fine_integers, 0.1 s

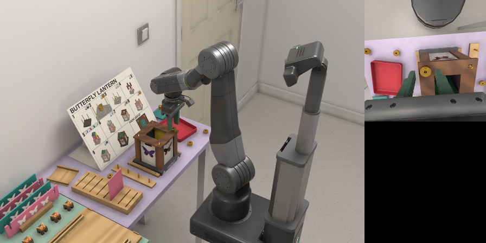R 420 -165 183, 0 0 -100, 0 100 0, 40. Base. Camera -444 1200 1378, 42 -69 -59, -85 -52 1
42031,-16538,18267,29,-31411,28,3963,0,0,0

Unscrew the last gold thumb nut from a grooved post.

42007,-16482,17239,31,-31408,30,3963,-5,-7,-1
